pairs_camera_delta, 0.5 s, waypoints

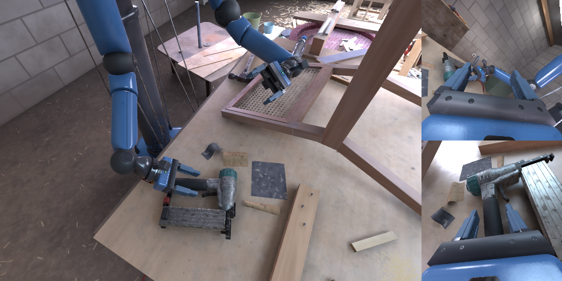R -54 138 687, 85 36 38, -9 82 -57, 60. L 154 -166 666, -67 48 -56, -56 -83 -3, 88. Camera 647, -3 -65 -76

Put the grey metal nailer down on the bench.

R: position x=-26 y=-16 z=-26 rotation rx=+0.1 ry=+0.3 rz=-0.5 | L: position x=+0 y=+0 z=+0 rotation rx=+0.4 ry=+0.2 rz=-0.8
